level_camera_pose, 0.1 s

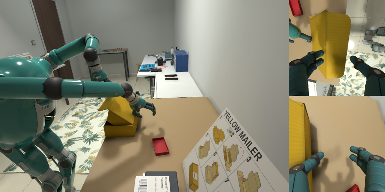R -20 480 847, 40 82 41, 92 -36 -16, 65, tips 0 -42 145, 12 40 147, -12 40 147. L -246 356 878, 18 98 -2, -98 18 7, 66, tips 0 42 145, 12 -41 147, -12 -42 146. Base. Camera 1357, -3 39 92, 100 7 0
R495620462540582541592464484065t500500500i500500500m500500500 L438589469518598498402518507066t500500500i500500500m500500500 B500500500

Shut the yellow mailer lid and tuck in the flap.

R495620462540582541592463484067t500499500m500501500 L442590469512599498401512508067
